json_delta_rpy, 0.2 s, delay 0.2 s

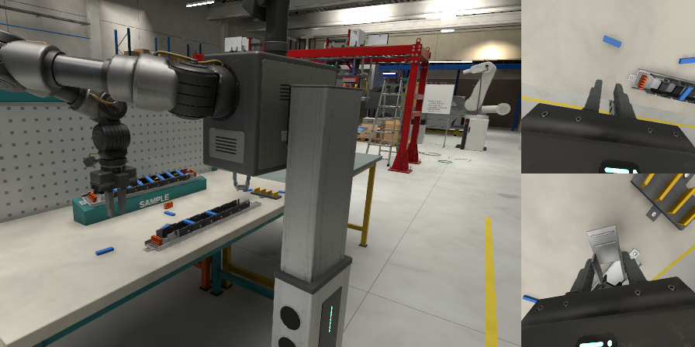R 472 -337 87, 0 -1 -100, -59 -81 0, 49. L 353 300 145, 0 0 -100, 11 -99 0, 22. Base. Camera -505 712 476, 62 -75 -23, -76 -64 4

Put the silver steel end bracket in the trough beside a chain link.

{"right": {"position": {"x": -21.7, "y": 13.3, "z": -1.3}, "rotation": {"roll": 0.0, "pitch": 0.3, "yaw": -13.7}, "grip": 0.35}}
